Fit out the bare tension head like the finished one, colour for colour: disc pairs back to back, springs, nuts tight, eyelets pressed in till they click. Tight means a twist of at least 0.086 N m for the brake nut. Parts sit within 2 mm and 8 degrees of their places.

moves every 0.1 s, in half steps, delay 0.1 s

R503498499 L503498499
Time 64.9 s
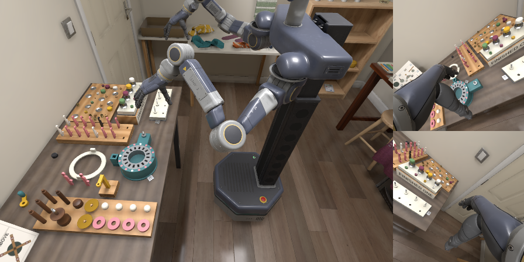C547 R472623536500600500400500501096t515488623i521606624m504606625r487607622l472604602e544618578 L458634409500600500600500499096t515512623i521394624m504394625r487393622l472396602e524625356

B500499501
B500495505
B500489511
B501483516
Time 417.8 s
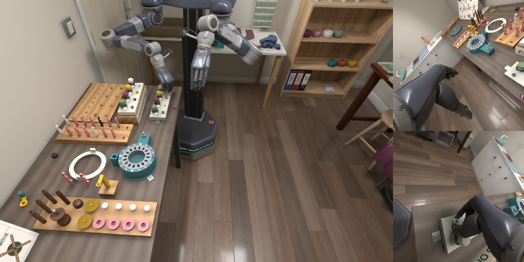C547 R457687507490599511568515428004t515531625i516558626m507544566r490542559l479541553e372634553 L499637453500600500526500596096t515512623i521394624m504394625r487393622l472396602e567628503

R500500500
R500500500495500497500
R501500503492500493500
R497502505490500490500
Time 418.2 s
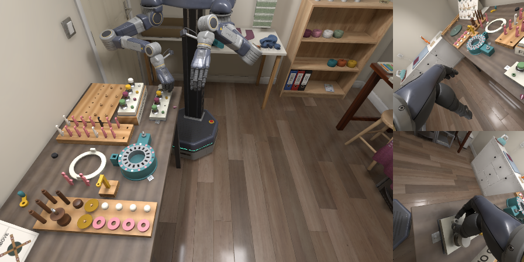C547 R457687506491599510568514428004t515531625i516558626m507544566r490542559l479541553e373634552 L499637453500600500526500596096t515512623i521394624m504394625r487393622l472396602e567628503

R494502506486500488500
R495500509488500489500
R495500509490500492500
hold
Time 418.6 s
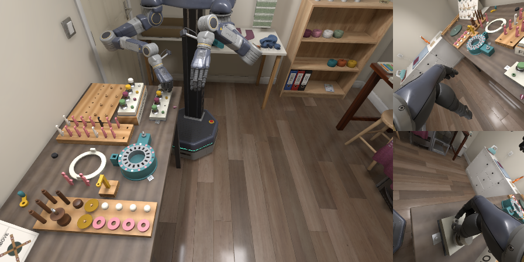C547 R457687507499600501569502427004t515532625i516558626m507544566r490542559l479541553e369639560 L499637453500600500526500596096t515512623i521394624m504394625r487393622l472396602e567628503

hold
hold
hold
R501504503
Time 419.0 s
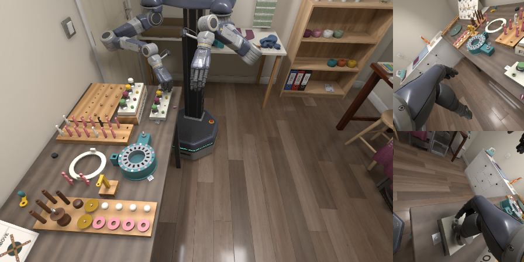C547 R456688507500600500569500427004t515532625i516558626m507544566r490542559l479541553e368640562 L499637453500600500526500596096t515512623i521394624m504394625r487393622l472396602e567628503

R501506503
hold
hold
R499500502
hold
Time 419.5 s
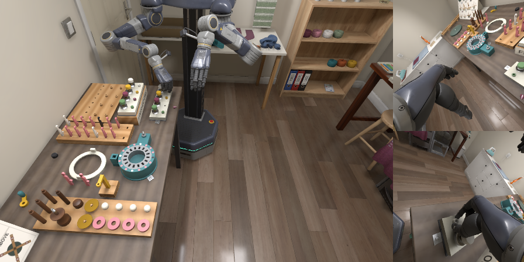C547 R457689507500600500569500427004t515532625i516558626m507544566r490542559l479541553e369640562 L499637453500600500526500596096t515512623i521394624m504394625r487393622l472396602e567628503

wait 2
Rt500503499i501497499
Rt499500500i500499500
Rt500498500i500501500
Rt500497500i499503500
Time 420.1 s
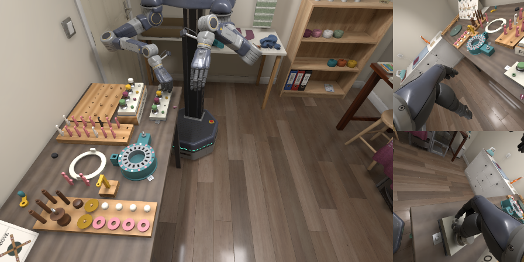C547 R456689507500600500569500427005t515531625i516559626m507544566r490542559l479541553e369640562 L499637453500600500526500596096t515512623i521394624m504394625r487393622l472396602e567628503

Rt500496500i499504500
Rt500495500i499508500m500500502r500500502l500500502
Rt500498500i500506500m500499503l500500503
Rm500498504l500500503
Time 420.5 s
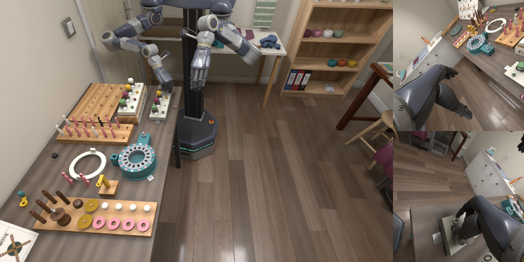C547 R456689507499600500569501427013t515526625i515565626m507544567r490542560l478541554e369640562 L499637453500600500526500596096t515512623i521394624m504394625r487393622l472396602e567628503

Rm500499504r500500502
Rl500500502
R501494503m499500502r500500502
R501488503m499501502r500500502
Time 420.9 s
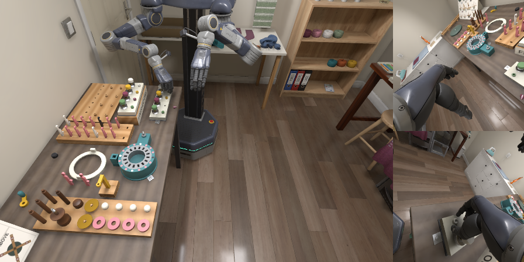C547 R456689507499600500569501427013t515527625i515568626m507542572r490542562l478541557e369640562 L499637453500600500526500596096t515512623i521394624m504394625r487393622l472396602e567628503

R501480498500502500500i500499500r500500502l500499501e498486492
R505470491500508500500e503484481
R511472472500518500500i500499499m500501501r500499501e516490467
R519490444500526500500r500499501l501500501e531502451
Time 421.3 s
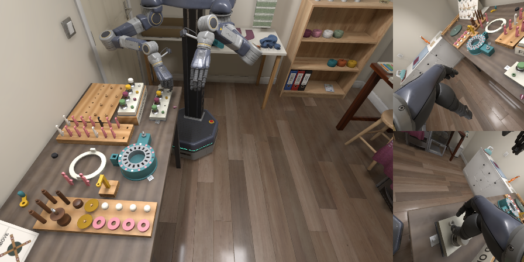C547 R457684506500600500567500425014t515527625i515567626m506543573r490542564l478540558e369638560 L499637453500600500526500596096t515512623i521394624m504394625r487393622l472396602e567628503

R526506428500530500500e546508441
R529512422498532499500r500499501l501500501e552510442
R527510421498534499500e556508444
R526510423498534499500r500500501l500499500e557506447
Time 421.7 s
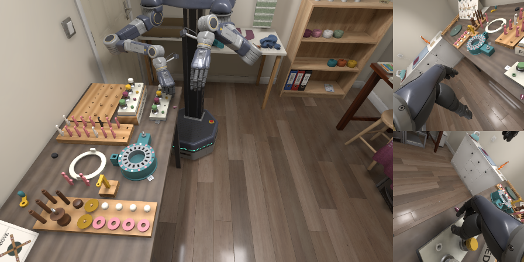C547 R463685489500600501546500411014t515527625i516567625m506544574r490540566l479540559e378639548 L499637453500600500526500596096t515512623i521394624m504394625r487393622l472396602e567628503

R523514437497528501500
R515518456499520502500
R506518476500512500500
R501510494
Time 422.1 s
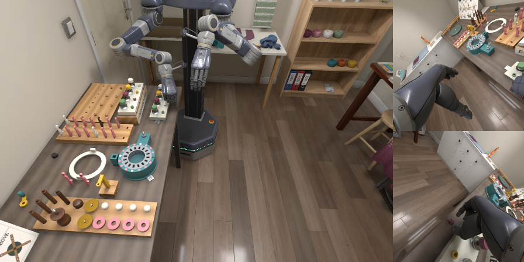C547 R467688477500600501528501404014t515527625i516567625m506544574r490540566l479539559e389640539 L499637453500600500526500596096t515512623i521394624m504394625r487393622l472396602e567628503

R499504502
hold
hold
hold
R500510504
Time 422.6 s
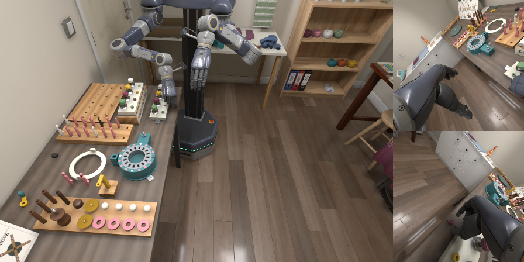C547 R467689476500600501527500404014t515527625i516567625m506544574r490540566l479539559e390641538 L499637453500600500526500596096t515512623i521394624m504394625r487393622l472396602e567628503

R499520506
R499522506
R498520504
R498514504
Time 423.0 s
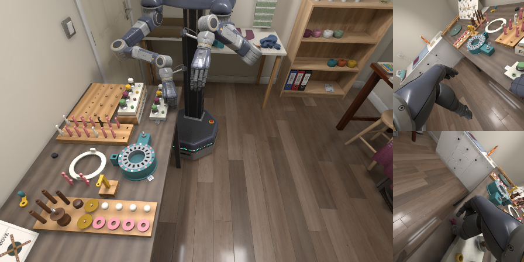C547 R467693477500600501528501404014t515527625i516567625m506544574r490540566l479539559e390643539 L499637453500600500526500596096t515512623i521394624m504394625r487393622l472396602e567628503

R499508502
hold
hold
hold
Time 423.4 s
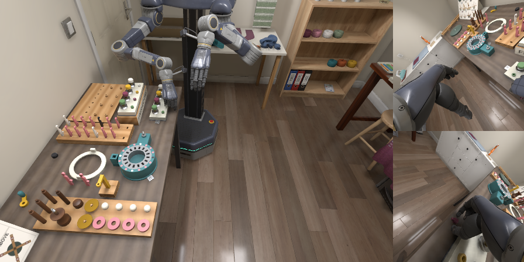C547 R467695477500600500528500404014t515526625i516567625m506544574r490540566l479539559e390644540 L499637453500600500526500596096t515512623i521394624m504394625r487393622l472396602e567628503

Rt500505500i499497501
Rt500506500
Rt500506500i500495500
Rt500505500i501493500
Rt500505500i501492500
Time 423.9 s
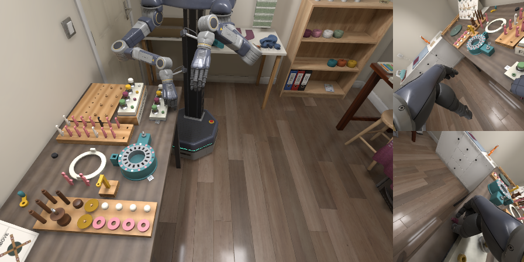C547 R467695476500600500528500404008t515531625i515565626m506544574r490540566l479539559e390644540 L499637453500600500526500596096t515512623i521394624m504394625r487393622l472396602e567628503

Rt500505500i501492500
Rt500501500i501493499
Rt500505498i501490497m500500499r500500499
Rt501510496i502487495m500500497r500500497l501500498
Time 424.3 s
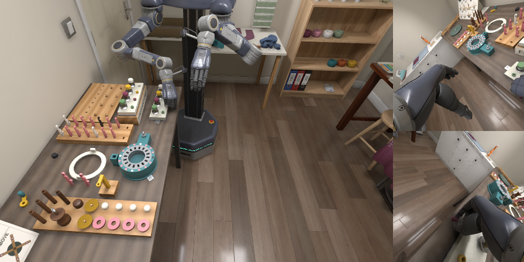C547 R467695476500600500528500404003t515534625i515561627m506544574r490540566l479539559e390644540 L499637453500600500526500596096t515512623i521394624m504394625r487393622l472396602e567628503

hold
Rm500500497r500500497l501501497
R499496506m500500497r500500497
R499486506t501509498m500500497r500500497l501500498
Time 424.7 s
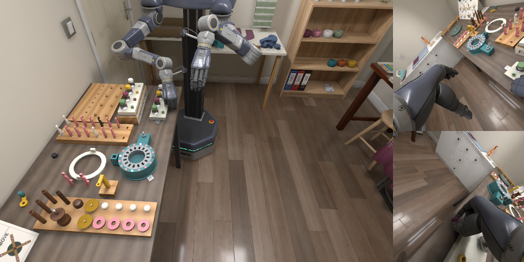C547 R467695476500600500528500404002t515534624i516559626m506544571r490540563l479539557e390644540 L499637453500600500526500596096t515512623i521394624m504394625r487393622l472396602e567628503

R499470502i502490497m500500497r500500497l500500498e497480494
R499454502e497472489
R501430503t501510497m500500497r500501497l500500498e496464486
R501408503e498454483
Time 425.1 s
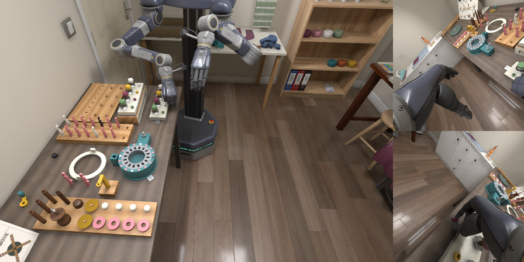C547 R467689477500600500527500404003t515534625i516559626m506544568r490540560l479540554e389641539 L499637453500600500526500596096t515512623i521394624m504394625r487393622l472396602e567628503

R499396502500506500500i501490497m500500497r500501498l500501498e502446480
R499402502500510500500e506448481
R499438502500508500500m500501497r499501498
hold
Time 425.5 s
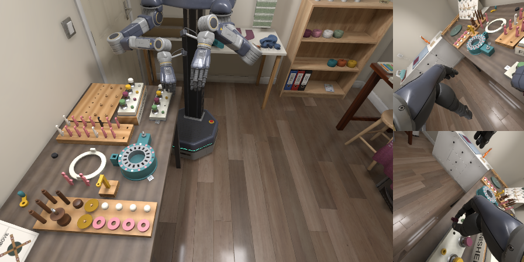C547 R467668477500600500524500403003t515534625i516559626m506544564r490541557l479540552e389630535 L499637453500600500526500596096t515512623i521394624m504394625r487393622l472396602e567628503

Rr500501499l500501499
R498500504
hold
R496492503
